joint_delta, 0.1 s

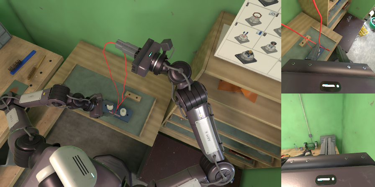R joints 112 43 -67 94 -24 35 112, 474 39 810, 8 100 0, 100 -8 0, 1. L joints 48 58 -34 141 -73 -9 -81, 396 62 359, 35 -61 -71, -87 -50 0, 50. Torso joints 892. Base. Camera 136 -138 1282, 41 9 -91, 40 -91 8

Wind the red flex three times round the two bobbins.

R500500500501500500500499 L464504485501529467470500 B500500500
